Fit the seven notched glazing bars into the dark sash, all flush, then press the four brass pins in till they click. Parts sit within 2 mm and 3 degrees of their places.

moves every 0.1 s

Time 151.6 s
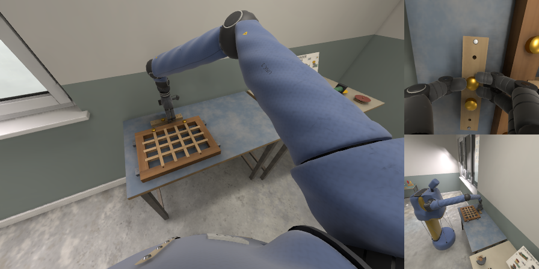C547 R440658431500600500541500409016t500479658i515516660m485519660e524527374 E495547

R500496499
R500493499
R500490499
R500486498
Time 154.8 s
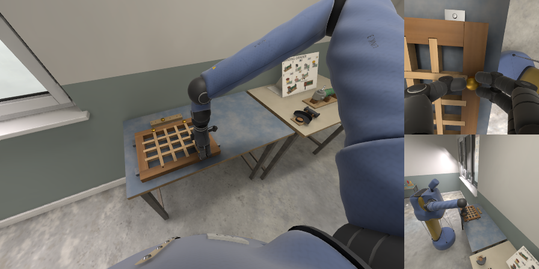C547 R495651355500600500541500409016t500479659i515516660m485519660e587510369 E495547

R499504500
R499503500
R499502500
Rt500502499m500496498
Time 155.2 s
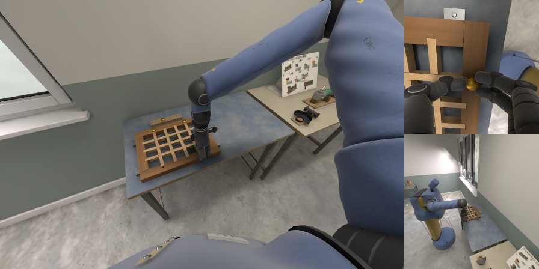C547 R495653355500600500541500409015t500480659i515515659m485519660e587512370 E495547

hold
Rt500503499
Ri500497499m500495498
R498501499t500506497i500495498m500492497
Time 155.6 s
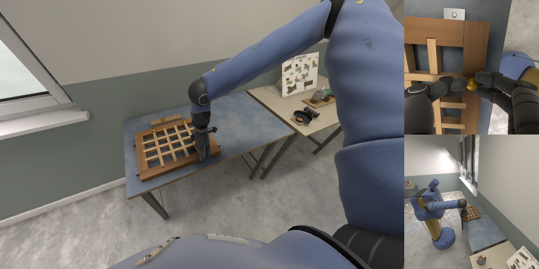C547 R495653355500600500541500409015t500480659i515515659m485519660e587512370 E495547

Rt500508496i500493497m500490496
R498502500
R498503500
R498503500m500490495
